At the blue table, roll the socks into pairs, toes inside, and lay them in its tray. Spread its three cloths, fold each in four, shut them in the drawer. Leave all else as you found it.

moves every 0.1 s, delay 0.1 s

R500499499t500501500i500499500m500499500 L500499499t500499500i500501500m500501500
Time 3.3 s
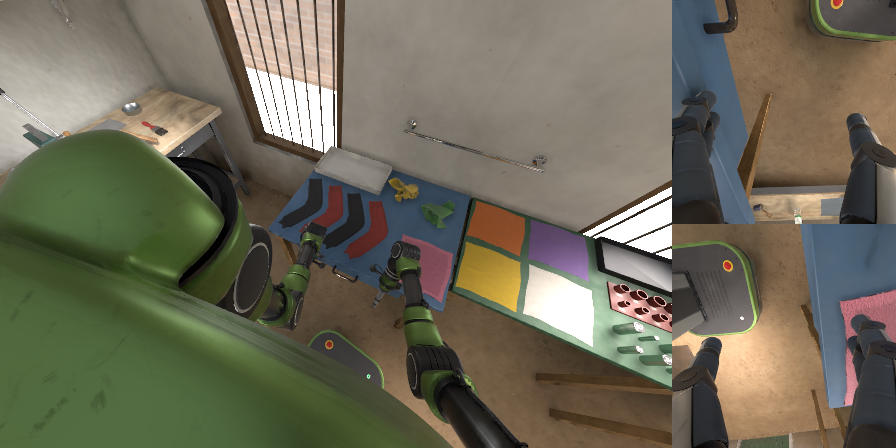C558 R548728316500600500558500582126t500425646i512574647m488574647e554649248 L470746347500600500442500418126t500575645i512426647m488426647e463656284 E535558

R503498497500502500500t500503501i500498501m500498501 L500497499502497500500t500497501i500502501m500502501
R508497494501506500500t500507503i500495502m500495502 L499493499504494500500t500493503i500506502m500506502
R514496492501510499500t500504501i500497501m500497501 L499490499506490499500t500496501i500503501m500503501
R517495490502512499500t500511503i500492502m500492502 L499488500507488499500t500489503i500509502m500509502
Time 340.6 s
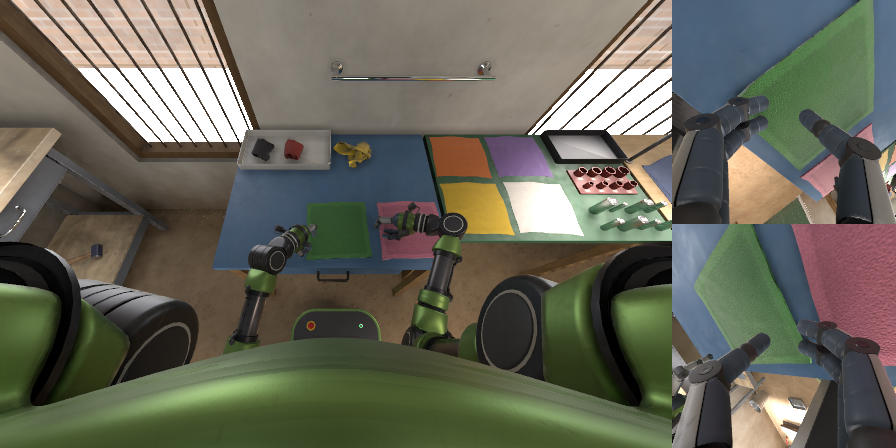C562 R541684340449583521577555469027t500477646i512522647m488522647e552656243 L475685330523591533552460576032t500525645i512476646m488476646e437649214 E500563

R505488525502512503500 L477482516502504498500t500503500i500497500m500496500
R505488524502511503500t500499500i500501500m500501500 L475484518502504498500t500504500i500496500m500495500
R505489523502511503500 L473487519502504499500
R504490521502510503500 L473490519502504499500t500503500i500496500m500497500
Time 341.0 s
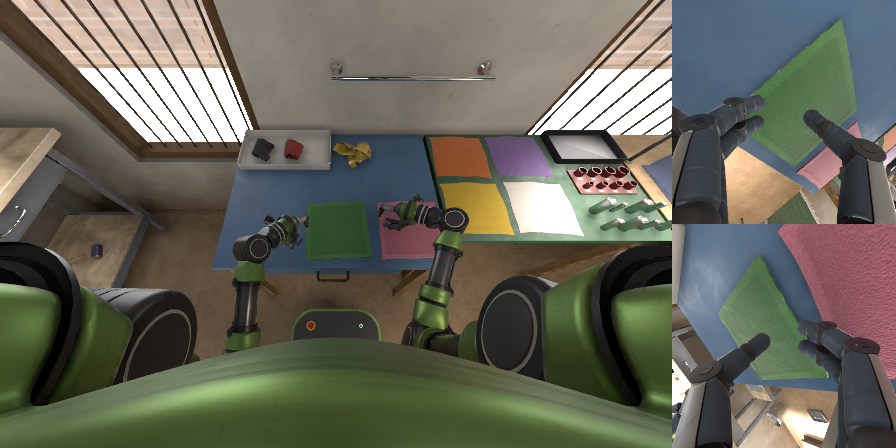C562 R542680349450581530570558459028t500477646i512522647m488522647e553656246 L468679335527590535554456572041t500529645i512472646m488472646e443651218 E500563

R504491519501509502500 L474492517502504499500t500502500
R503491516501508502500 L476494515502503499500
R502494511 L483497510
hold
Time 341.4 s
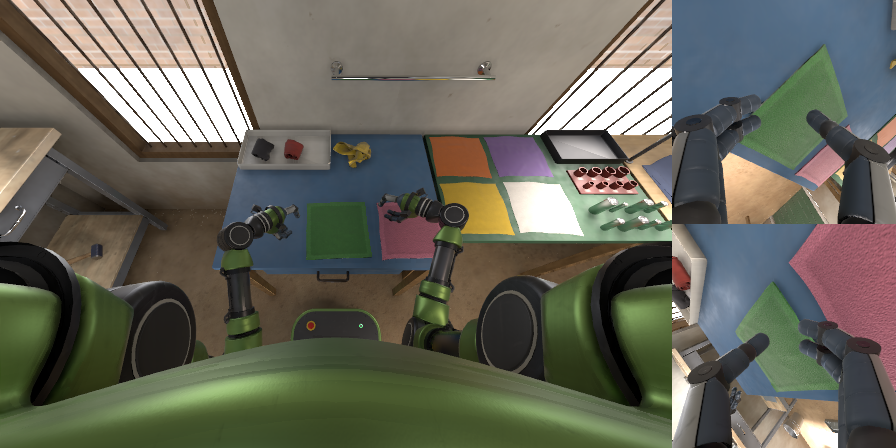C564 R548677356451579536563561452029t500476646i512522647m488523647e558657248 L463677342530589535557454568046t500532645i512469646m488469646e451654227 E500563

hold
hold
L500499499
hold
hold
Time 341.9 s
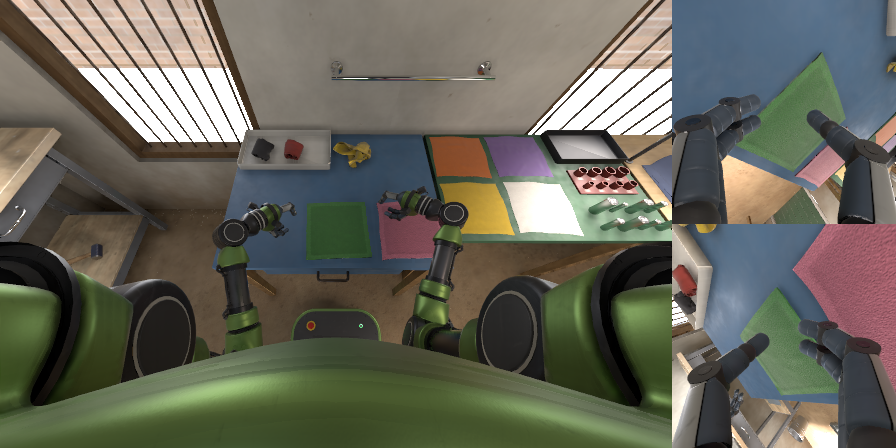C564 R548677358451579538562562451029t500476646i512522647m488523647e558657248 L461676343530588536557453567047t500532645i512468646m488469646e451655229 E500563

B504500500
B515500500
B529500500
B541500500
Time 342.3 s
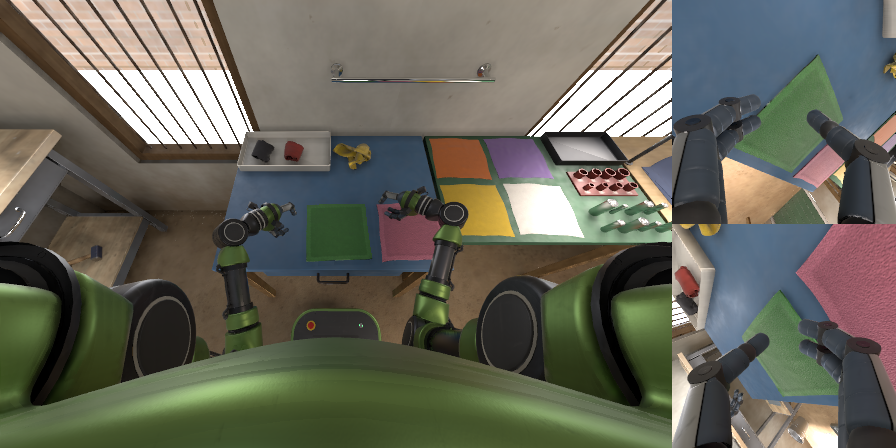C562 R544675360451579538562562452029t500476646i512522647m488523647e554656250 L456675345530588536557453567047t500532645i512468646m488469646e447654231 E500563

B547500500
B548500500
B541500500
B529500500
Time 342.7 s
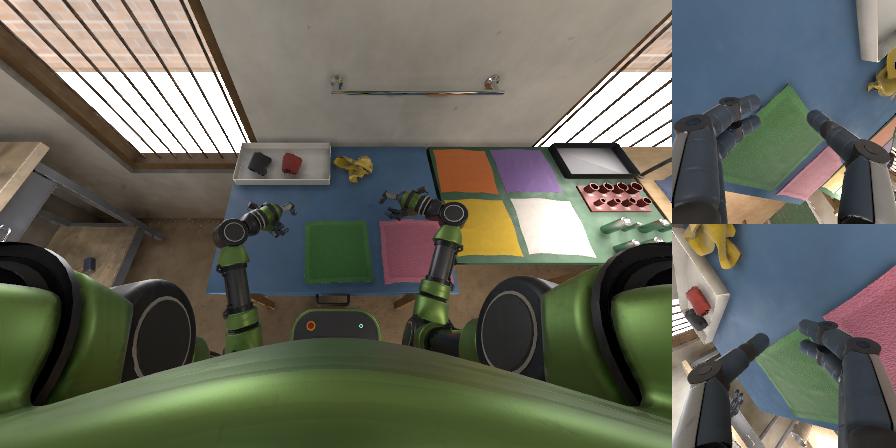C563 R543676356451579537562561452029t500476646i512522647m488523647e553655243 L455675341530589536557454568047t500532645i512468646m488469646e447653224 E500563

B514500500
hold
hold
hold
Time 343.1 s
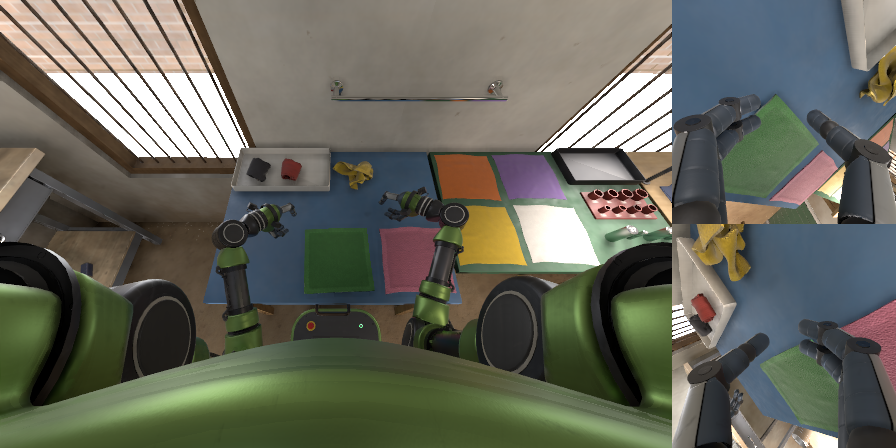C563 R546672355451579538562562452029t500476646i512522647m488523647e556652245 L458672340530588536557453568047t500532645i512468646m488469646e449650226 E500563

hold
hold
hold
hold
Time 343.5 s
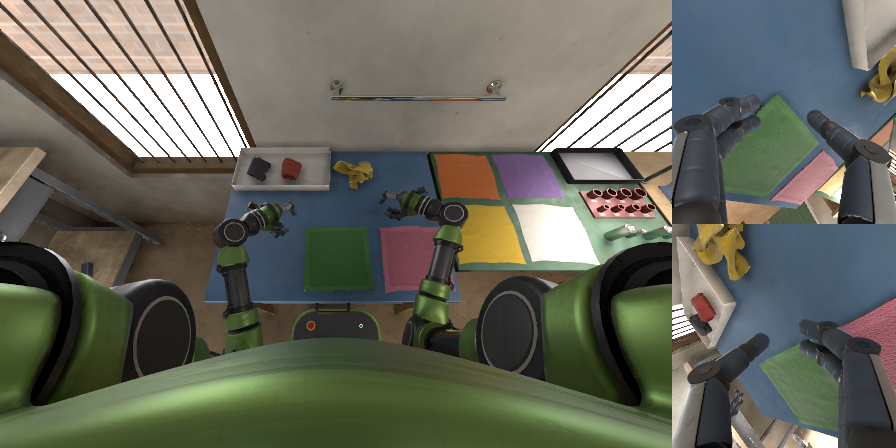C564 R542674353451579537562561452029t500476646i512522647m488523647e552653243 L454673338530588536557453568047t500532645i512468646m488469646e445652224 E500563

hold
hold
hold
hold
